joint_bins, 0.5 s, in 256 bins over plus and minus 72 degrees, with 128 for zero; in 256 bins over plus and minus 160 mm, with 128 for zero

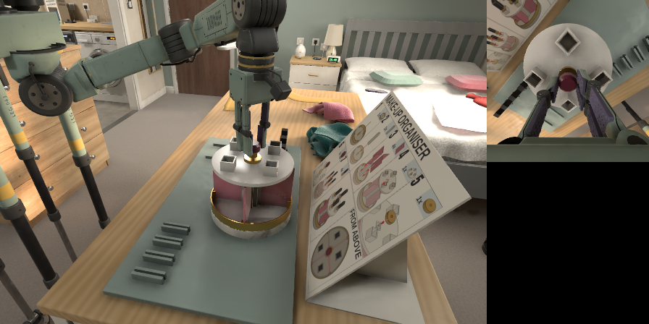R joints -33 106 78 80 76 104 -6, 780 -88 198, 0 0 -100, -70 -71 0, 30. Torso joints 619. Base. Camera 860 -587 458, -17 84 -52, 98 21 1

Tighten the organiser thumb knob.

127 130 130 128 126 126 206 3 128 128 128 128
